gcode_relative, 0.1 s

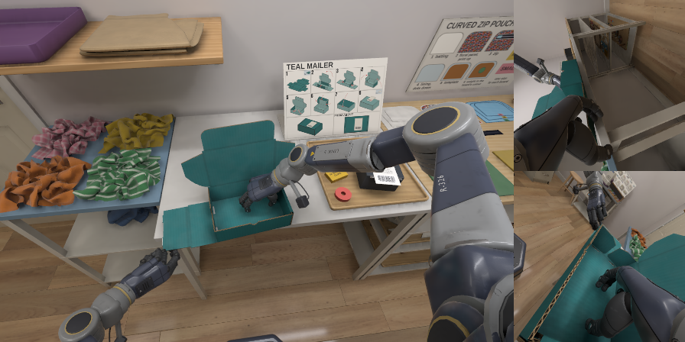R 526 -67 838, 14 3 -99, -7 100 2, 59, tips 14 9 124, 24 83 125, 6 83 125, -10 41 65, -21 40 59. L 407 240 809, 88 12 -46, -13 99 0, 52, tips 15 -13 124, 24 -80 125, 6 -80 125, -10 -40 66, -21 -39 60. Base. Head -7 49. Camera 105 -9 1488, 66 -8 -75, -12 -99 0

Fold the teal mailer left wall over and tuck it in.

T1 G91 G1 X0.0 Y0.0 Z0.0 A0.0 B0.0 C0.0 S57.8
T2 G91 G1 X0.5 Y-0.2 Z8.7 A0.0 B0.0 C0.0 S52.3
